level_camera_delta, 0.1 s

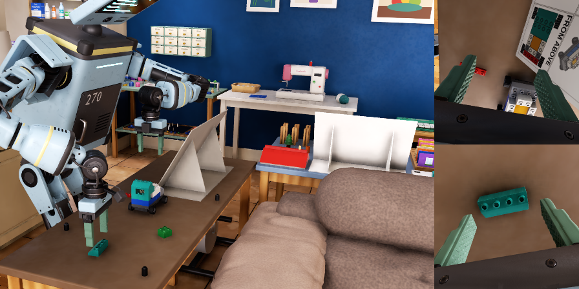R -315 604 1138, 1 100 0, -18 0 -98, 78. L -234 497 1621, 0 100 0, 95 0 -30, 70. Base. Camera 655, 1 28 96, 100 -4 0

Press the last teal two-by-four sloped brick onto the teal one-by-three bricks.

R501502501500500500500 L500500500500500500500 B500500500
